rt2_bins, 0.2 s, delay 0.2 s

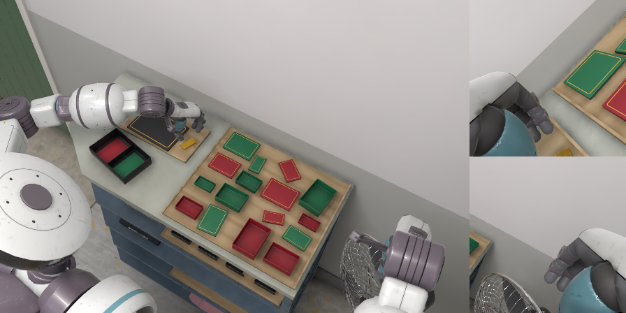R 565 -591 1317, 0 0 -100, 100 0 0, 76, tips 22 10 153, 30 107 155, 6 106 155. L 763 187 941, 0 1 -100, -98 22 0, 49, tips 21 -23 153, 30 -93 154, 6 -93 154. Base. Camera 6 -549 2267, 47 33 -81, 61 -79 3

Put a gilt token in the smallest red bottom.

0 128 128 128 128 128 128 92 128 128 128 128 128 128 128 128 128 126 128 116 128 128 126 150 128 128 128 128 128 128 128 128 128 128 128 128
